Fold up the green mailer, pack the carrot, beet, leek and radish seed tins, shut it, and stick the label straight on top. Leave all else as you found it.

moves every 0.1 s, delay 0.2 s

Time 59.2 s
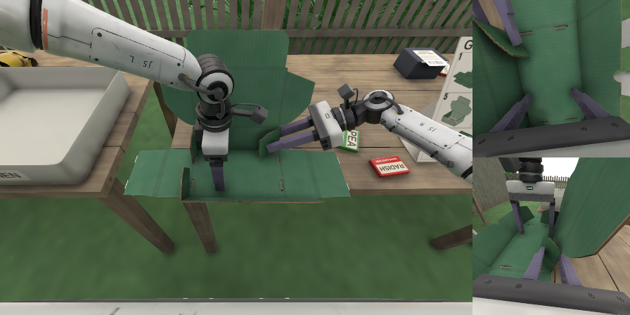C552 R523606342410544496500508600025e612565277 L493614325501600501500501400104e434508298 E500553

R498501504
R499501504
hold
R499501504
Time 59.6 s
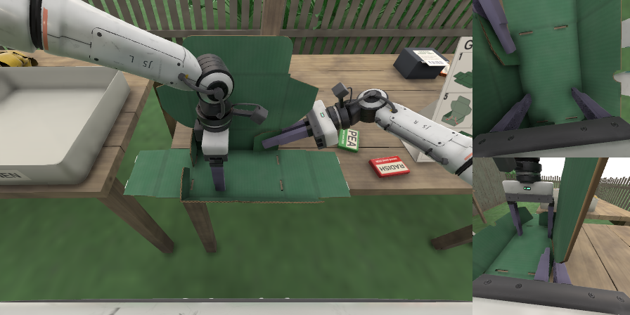C552 R521606343410543496499509600009e611565278 L493614325500600501500501400104e434508298 E500553

hold
hold
R499501500501502499515
R499501497501502499527
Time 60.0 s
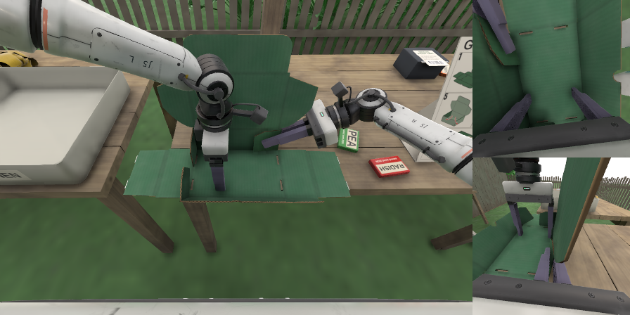C552 R521606343410543495499510600009e610565278 L493614325500600502500502400104e434508298 E500553

R499500494
R504500494
R518500497500500498500
R534499500500500496500
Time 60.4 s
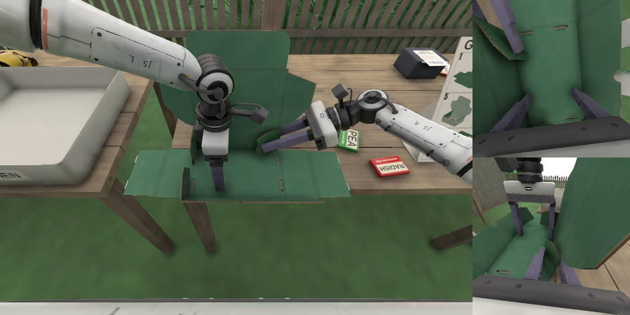C552 R521606341410544496500509600036e613565276 L493614325501600501500501400104e434508298 E500553

R546497500500500495500
R551496497500500494500
R546497483501500496500
R537498468503499499500
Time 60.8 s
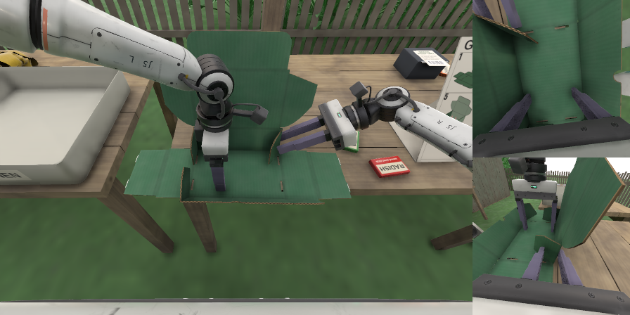C552 R539604339414550497501508600036e620560271 L493614325501600501500501400104e434508298 E500553

R529500459504499501500
R524501456504500502500
R519501453504500503500
R514502451504499504503
